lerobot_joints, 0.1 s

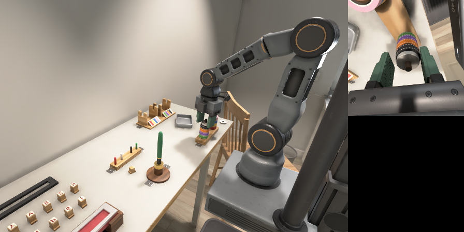R joints 12 -13 140 0 52 94, 309 -55 96, 0 0 -100, -96 29 0, 46. Torso joints 434. Base. Camera 46 704 494, 43 -79 -44, -86 -51 7
{"j1.pos": 12.5, "j2.pos": -12.5, "j3.pos": 140.4, "j4.pos": 0.0, "j5.pos": 52.2, "j6.pos": 94.2, "grip.pos": 49, "t1.pos": 434.2, "forward.pos": 0.0, "left.pos": 0.0, "turn_left.pos": 0.0}

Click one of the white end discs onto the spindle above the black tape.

{"j1.pos": 12.7, "j2.pos": -14.8, "j3.pos": 139.0, "j4.pos": 0.0, "j5.pos": 55.8, "j6.pos": 94.0, "grip.pos": 62, "t1.pos": 434.2, "forward.pos": 0.0, "left.pos": 0.0, "turn_left.pos": 0.0}
